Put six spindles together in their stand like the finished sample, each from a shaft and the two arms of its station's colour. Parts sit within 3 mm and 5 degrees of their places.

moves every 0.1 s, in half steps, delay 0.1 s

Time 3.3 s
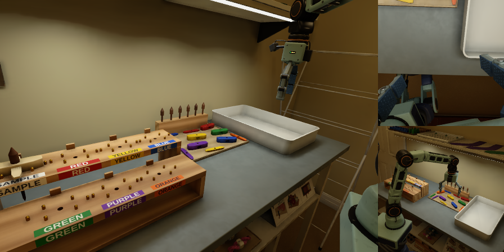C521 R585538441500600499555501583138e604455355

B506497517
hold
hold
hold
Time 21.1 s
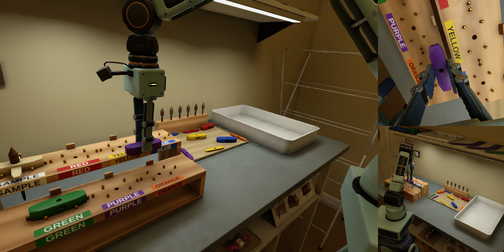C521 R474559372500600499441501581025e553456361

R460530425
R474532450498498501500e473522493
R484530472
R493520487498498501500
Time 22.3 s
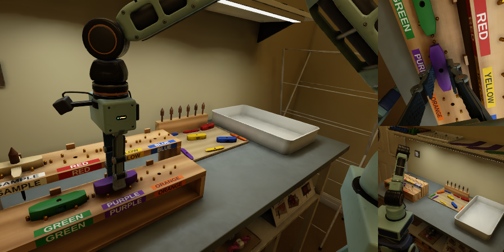C521 R463572350500600499437500578025e542463356

hold
hold
hold
R501500502500500500511
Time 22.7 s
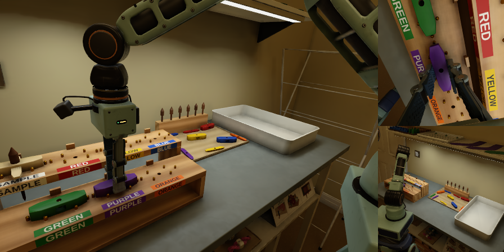C521 R463573350500600499437500578025e542464356

hold
R500500500
hold
R501486502
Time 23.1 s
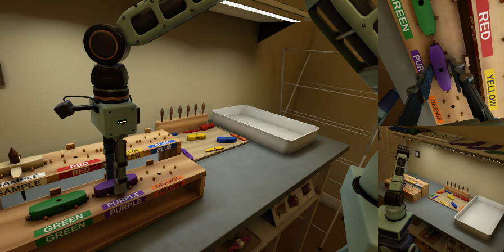C521 R463573350500600499437500578036e542463356

R502460506
R506440528500494500500
R512436558500484500500
R517446589500476500500
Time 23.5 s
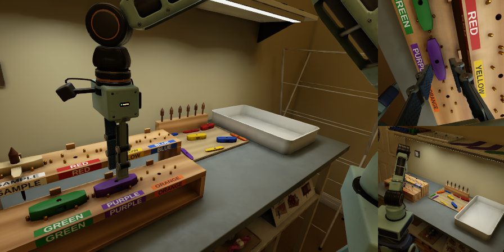C521 R463566353500600500436500577036e545461356

R521462611499472498500
R522478620499470498500
R523490624500468500500
R525498623502470499500
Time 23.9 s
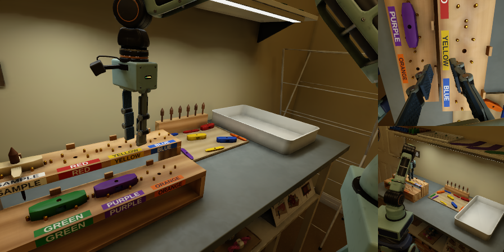C521 R468556379500600499420501560036e551459366

R525502627502470499500
R523504627500468500500
R524508626500468500500
R524514621502470499500
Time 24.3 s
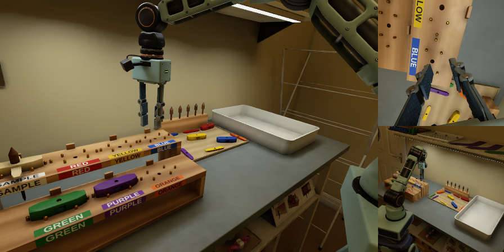C521 R473557406500600498408501539036e554464378

R523518624503470500500
R522528622501468502500
R522538620500468500500
R520554614502470499500
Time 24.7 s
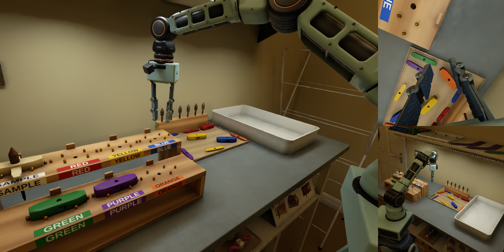C521 R479562433500600498401500517036e555475390

R518572600503470500500
R513580577503472500500
R508582551503474500500
R502570526503480500500
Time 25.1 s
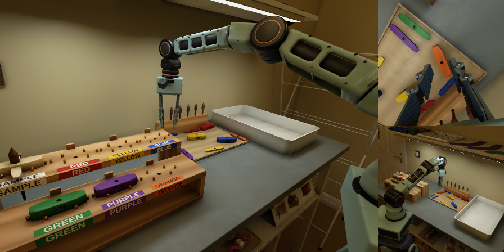C521 R482575452500600498400500497036e552493400

R500550510501488502500
R500530503501492502500
hold
R499502498
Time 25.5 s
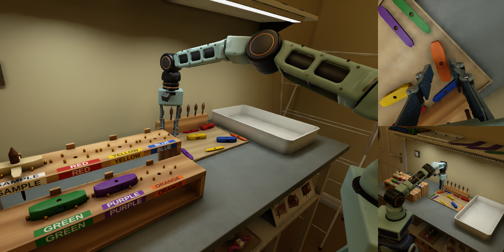C521 R483587455500600498401500486036e551501403

hold
hold
R499514498
R499530496
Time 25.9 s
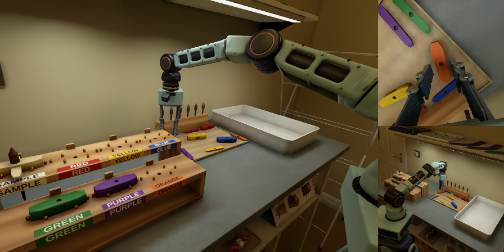C521 R483587455500600499401500486036e551500403

R500538497500498500500
R500532500
R500518500
R500506500
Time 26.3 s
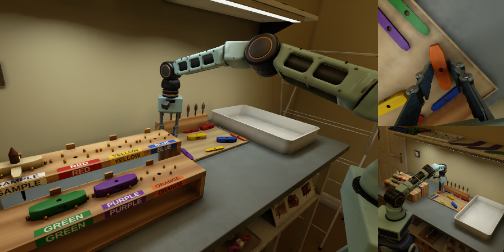C521 R483595455500600499401499485036e551503403

hold
R500500500500500500464
hold
hold
hold
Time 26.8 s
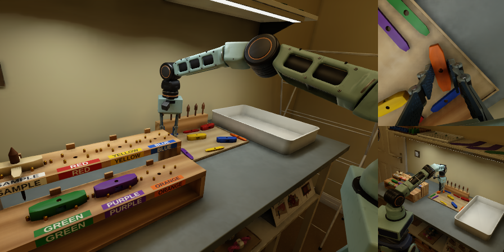C521 R483595455500600499401500485026e551503403

hold
hold
hold
hold
R500472500
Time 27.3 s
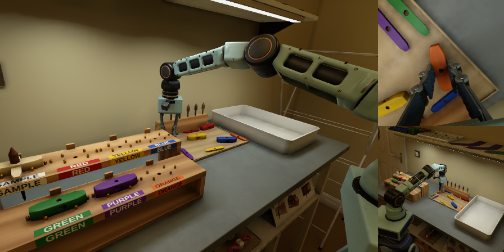C521 R483595455500600499401500485025e551503403

R500442497500502500500
R502410486500508500500
R500394473500514500500
R500388453499524498500e521422475
